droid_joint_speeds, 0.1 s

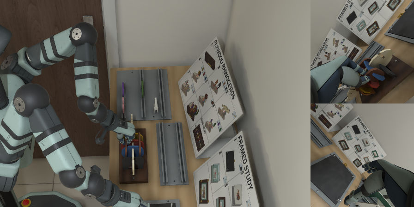R joints 156 -14 -45 126 -45 -4 -11, 454 -309 258, 0 0 -100, 100 0 0, 81, tips 13 -10 103, 18 89 104, 3 90 105, -11 90 102. L joints 125 3 57 119 64 15 23, 450 35 130, -2 4 -100, -100 -3 2, 0, tips 13 -30 105, 14 -44 106, 6 -37 57, -8 -35 51. Torso joints 726. Base. Camera 473 -968 1522, 5 65 -76, 100 -7 1

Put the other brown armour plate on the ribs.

[0.00, 0.00, 0.00, 0.00, 0.00, 0.00, 0.00, 0.00, 0.000, 0.000, 0.000, 0.000, 0.000, 0.000, 0.000, 0.000, 0.000, 0.000, 0.000, 0.000, -0.02, 0.01, -0.03, -0.01, -0.02, 0.03, -0.02, 1.00, 0.000, 0.000, 0.000, 0.000, 0.000, 0.000, 0.000, 0.000, 0.000, 0.000, 0.000, 0.000, 0.000, 0.000, 0.000, 0.00]
